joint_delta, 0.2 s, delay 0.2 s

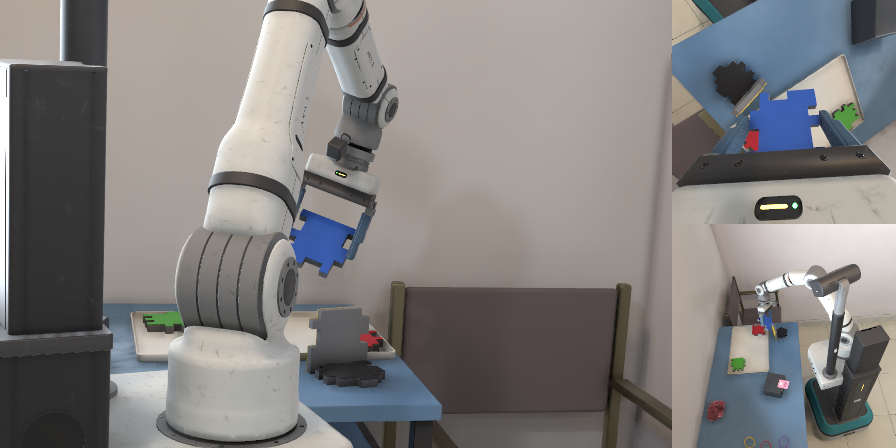R joints -49 26 97 17 65 -12, 350 426 977, -29 8 -95, -75 59 28, 96. Torso joints 447. Base. Camera -352 -1114 1278, 42 89 -16, 91 -42 5

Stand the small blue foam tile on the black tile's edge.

R595378713604300145499 B500500500
